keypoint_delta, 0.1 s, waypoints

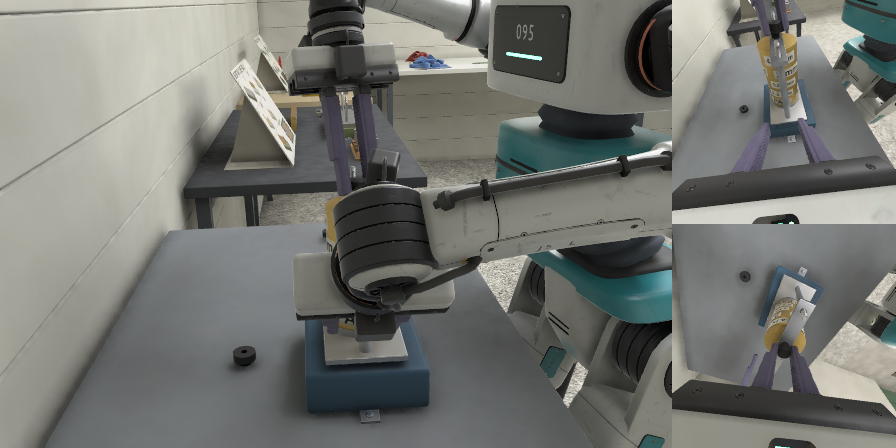R 19 214 743, 10 94 -33, 95 0 31, 23. L 17 318 591, -4 64 77, 100 0 5, 52. Base. Camera 473, -1 34 94, 100 4 0

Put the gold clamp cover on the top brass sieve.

R500499499483500495516500506 L500499500499501500499502498 B500500500
